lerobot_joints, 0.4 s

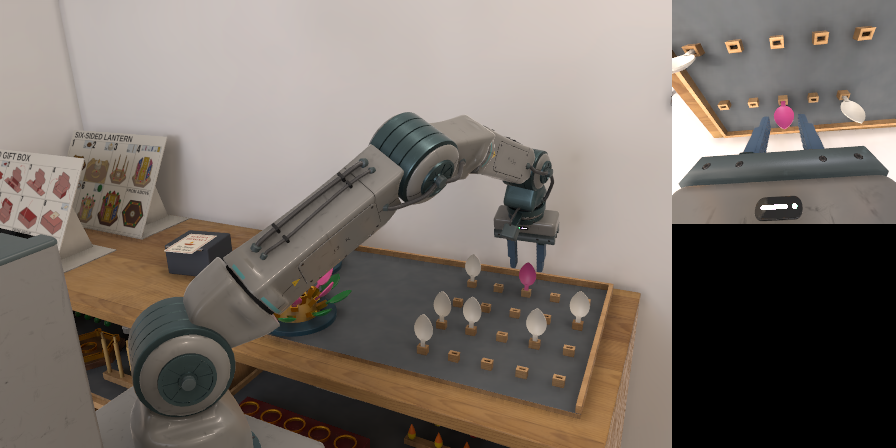R joints 38 55 31 62 -22 51 -13, 739 -248 87, 33 2 -95, -3 100 1, 40. Torso joints 463. Base. Camera -364 -496 568, 80 50 -33, 51 -86 -5
{"j1.pos": 37.5, "j2.pos": 54.6, "j3.pos": 31.0, "j4.pos": 61.9, "j5.pos": -21.8, "j6.pos": 51.3, "j7.pos": -12.7, "grip.pos": 36, "t1.pos": 462.5, "forward.pos": 0.0, "left.pos": 0.0, "turn_left.pos": 0.0}

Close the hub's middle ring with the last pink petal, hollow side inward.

{"j1.pos": 37.2, "j2.pos": 55.0, "j3.pos": 30.8, "j4.pos": 61.7, "j5.pos": -22.0, "j6.pos": 50.8, "j7.pos": -12.7, "grip.pos": 36, "t1.pos": 462.6, "forward.pos": 0.0, "left.pos": 0.0, "turn_left.pos": 0.0}
